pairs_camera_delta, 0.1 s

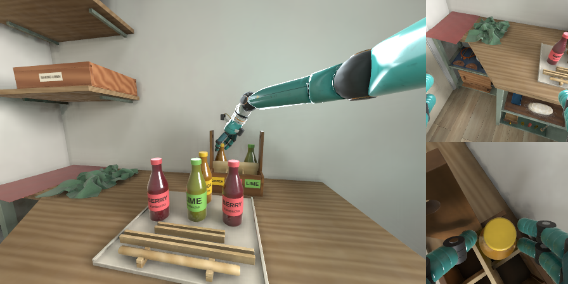R 39 22 657, -42 74 52, 63 -18 76, 42, tips 0 -30 146, 12 29 147, -12 29 147. L -423 -66 -47, -9 42 90, 100 1 9, 126, tips 0 75 145, 12 -74 147, -12 -74 147. Base. Head -39 9. Camera 301, 0 -99 -16

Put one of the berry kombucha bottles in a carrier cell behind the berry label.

R: position x=+0 y=-24 z=-6 rotation rx=+0.0 ry=-0.5 rz=-0.1 grip=-1 thumb thumb_x=+0 thumb_y=+0 thumb_z=+0 index index_x=+0 index_y=+0 index_z=+0 middle middle_x=+0 middle_y=+0 middle_z=+0 | L: position x=+0 y=+0 z=+0 | base forward=+0 left=+0 turn_left=+0.0 | head pan=+0.1 tilt=+0.1
